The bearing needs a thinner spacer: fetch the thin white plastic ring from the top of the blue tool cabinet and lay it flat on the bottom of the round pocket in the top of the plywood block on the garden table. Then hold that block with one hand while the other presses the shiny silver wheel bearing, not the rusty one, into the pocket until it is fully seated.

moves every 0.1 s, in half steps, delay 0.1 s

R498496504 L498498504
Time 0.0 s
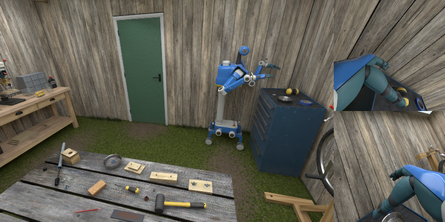C525 R780619703596522518526458413096t515488623i521606624m504606625e672671749 L880621829502518402402480495096t515512623i521394624m504394625e822685871

Lm500502500
Li498500500m500519499
Li496500500m500544485
Li495500500m501554462
Lm502539457
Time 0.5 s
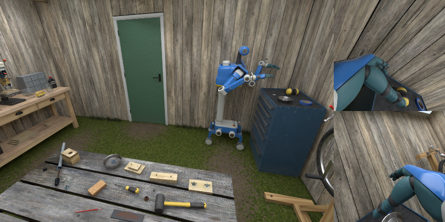C525 R780619703596522518526458413096t515488623i521606624m504606625e672671749 L880621829502518402402480495085t515512623i518395624m504429616e822685871

Li498500500m502516470
Lm501504488
Lm500501494
Lt500499500i500501500m500500495
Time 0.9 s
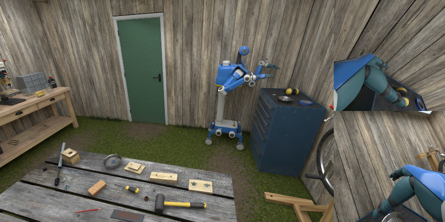C525 R780619703596522518526458413096t515488623i521606624m504606625e672671749 L880621829502518402402480495072t515512623i516395624m506456578e822685871

R508506506497494505500 L491504486506504497500t500488501i500511501m500500497e501504516
R525522513497486514500 L481514463515508492500t500487501i500513501e503506542
R536534517496480521500 L469524441524514488500t500487499i500515495e509502565
R540536518495476522500 L465532428527518487500t500489493i500514487e516494569
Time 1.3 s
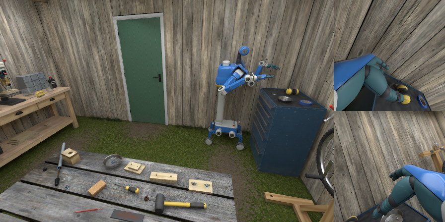C525 R784622705593528524534459415096t515488623i521606624m504606625e672669747 L877623824499525403401484497054t515500624i516407625m506456575e822685875

R542538519495476522500 L462536422530520486500t500487485i500513484e518488543
R542536519495476522500 L460538421532520485500t501490485i501510489
R540536518496476525500 L460534421533520483500t501489489i501509495
R541536517496476525500 L461536419533518483500t501489495i501509498
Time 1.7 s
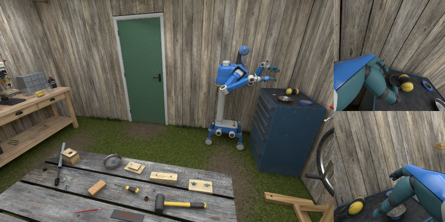C525 R792631709582542537553463424096t515488623i521606624m504606625e673664739 L869632809490546412401493508030t516485609i516425608m506456575e826683884

R540536518495476522500 L460538421532518485500t501491498i501506499
R542536519495476522500 L461540423532520485500t501491500i501505500
R542536519494476524500 L463542424532520485500t500499500i500501500
R544536520496476525500 L464544425532520485500t499503499i500503499m500500498
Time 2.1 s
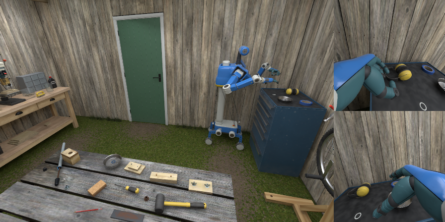C525 R800640712567556549571471436096t515488623i521606624m504606625e678658729 L862641792485566426402501520014t517473607i517433608m506456575e829679879

R542534519497476523500 L463546427531518484500t500500499i500502500m500500499
R542536519495476522500 L463548429531518484500t500497500m500500501
R541536521495476522500 L463552429532518485500m500500501
R543538522494476524500 L463556429532520485500t500499500i500502500e514468460
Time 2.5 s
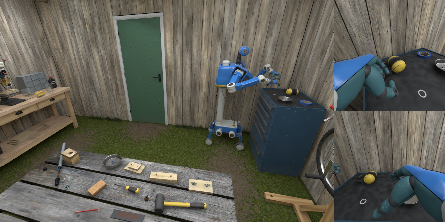C525 R808648716547567557585483450096t515488623i521606624m504606625e687650719 L854652778485582445406505533013t517473606i517435608m506456574e832674872

R541536521495476522500 L466558435530518486500t501495498i501506498m500500498e523458469
R540532518494480520500 L470558444527518487500t500499499i500502499m500500499e520460470
R534528517496484516500 L476550454524514488500t501495498i501505498m500500498e516464470
R526520516497486514500 L477540461521512490500t500501501i499497501m500500501e514464473
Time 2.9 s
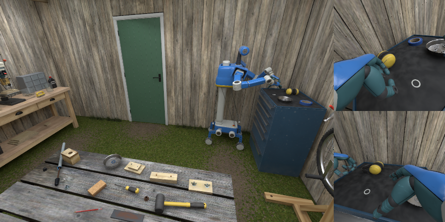C525 R816656720527575561593495464096t515488623i521606624m504606625e698642710 L848665765488593466411505546008t517470605i518438606m506457573e836667865

R515512510497490510500 L483524476513508493500e513470484
L491510491m500500502e506484492
Lt500501501
R497496505 L498496504
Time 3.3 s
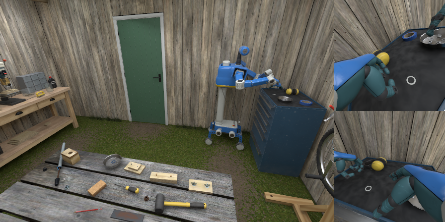C525 R818659721519577561595500470096t515488623i521606624m504606625e704637707 L846670761490596474414505551010t517470606i518435607m506457574e838662862

L498496504500500500500
R498498504
hold
hold
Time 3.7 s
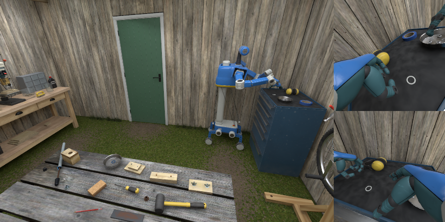C525 R818659721519577561595500470096t515488623i521606624m504606625e704638707 L846670761490596474414505551010t518471606i518435607m506457574e838661862

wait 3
R497496505 L498496504
R499494506 L497494505
R499494506
hold
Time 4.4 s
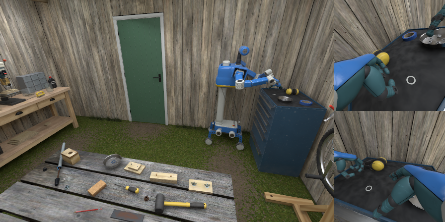C525 R818659721519577561595500470096t515488623i521606624m504606625e704638707 L846670761490596474414505551010t518471606i518435607m506457574e839661862

hold
hold
L489518487509506496500e502486483
L478540473518512491500e508466472
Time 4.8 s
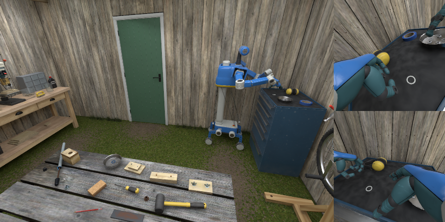C525 R818659722519577561595500470096t515488623i521606624m504606625e704637707 L846670761491596475414505551010t518471606i518435607m506457574e839661862

L472552463524516488500e503464459
L474554464526514489500
L475552469523514490500
L479546476518512491500
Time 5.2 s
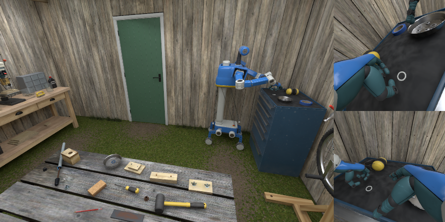C525 R818659721519577561595500470096t515488623i521606624m504606625e704638707 L841681754496600492420501560010t518471606i518435607m506457574e839656854

L485540485512508495500
L490534493506504497500
L496526500
R498496504 L499518502
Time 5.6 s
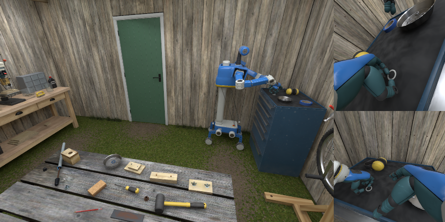C525 R818659721519577561595500470096t515488623i521606624m504606625e704637707 L839689751500600500423500564010t518471606i518435607m506457574e836656849

L498508504
hold
hold
hold
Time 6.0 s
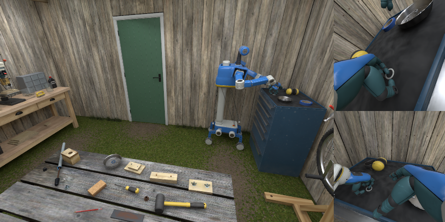C525 R818659722519577561595500470096t515488623i521606624m504606625e704637707 L839691751500600500423500564010t518471606i518435607m506457574e835657849

Lt500495500i500504501
hold
L499500502i500504500
Li501505500
Lt500499500
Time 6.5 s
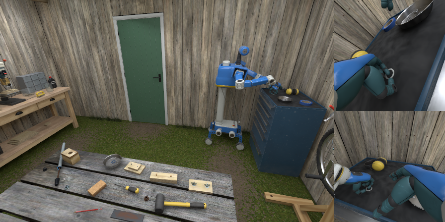C525 R818659722519577561595500470096t515488623i521606624m504606625e704637707 L839691751500600500423500564003t518466606i518439607m506457574e835657849

L498498504t500499500i500504501
Lt500498500i500504501
Lt500497500i500505500
L498500504t500497500i501505500
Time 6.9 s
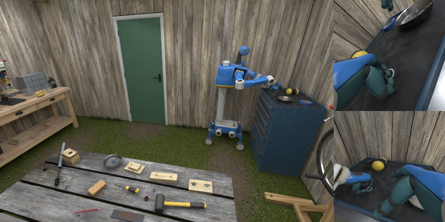C525 R818659721519577561595500470096t515488623i521606624m504606625e704637707 L839691751500600500423500564000t518464606i519444608m506457574e835657849

Lt500497500i501504500
hold
Lt500500499i500501500
Lt501498498i500503498m500500497
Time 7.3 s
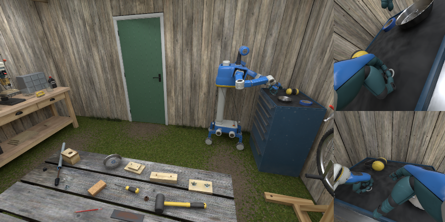C525 R818659722519577561595500470096t515488623i521606624m504606625e704637707 L839691751500600500423500564000t517462607i519447608m506457574e835657849

hold
Lt501496498m500500497
L498498504m500500497
Lm500500497
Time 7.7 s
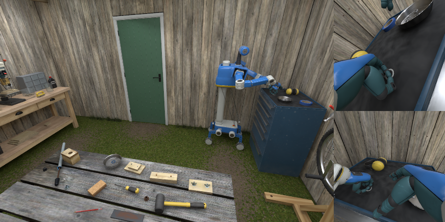C525 R818659721519577561595500470096t515488623i521606624m504606625e704637707 L839691751500600500423500564000t518463606i519448607m506456571e835657849

Lt500496498m500500497
hold
Lm500500497
hold
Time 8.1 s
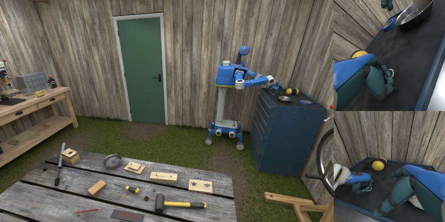C525 R818659721519577561595500470096t515488623i521606624m504606625e704637707 L839691751500600500423500564000t517463606i519448607m507456568e835657849

hold
L499490502m500499498
L499482502
L498470504
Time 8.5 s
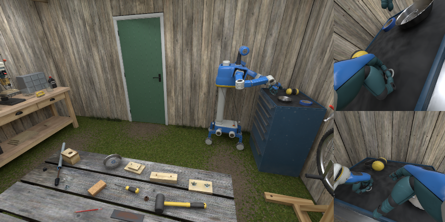C525 R818659721519577561595500470096t515488623i521606624m504606625e704637707 L839690751500600500423500564000t517463606i519448607m507456565e835657849

L499464506
L505454516496500503500
L509450530493500505500
L519454555489500508500
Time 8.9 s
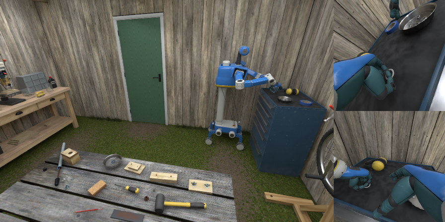C525 R818659721519577561595500470096t515488623i521606624m504606625e704637707 L839683753498600499423500564000t517463606i519448607m507455564e837655849

L526462576485502512500
L533466593483502516500
L534466601479502519500e519524611
L535466602479502519500
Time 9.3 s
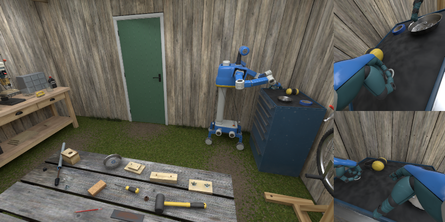C525 R818659721519577561595500470096t515488623i521606624m504606625e704637707 L844676767490599488424500565000t517463606i519448607m507455564e841658864

L535466602479502519500
L535464602479502519500
L500498504500500500500
R501492512
